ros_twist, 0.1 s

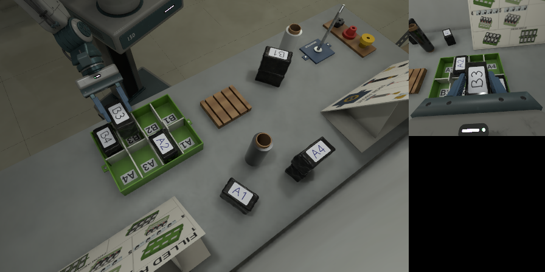R 388 -316 154, 77 -24 -59, -30 -95 0, 53. Camera 792 -460 741, -26 37 -89, 78 62 3

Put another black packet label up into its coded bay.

twist: {linear: {x: -0.001, y: -0.002, z: -0.009}, angular: {x: 0.00, y: 0.00, z: 0.00}}
gripper: {position: 0.041}
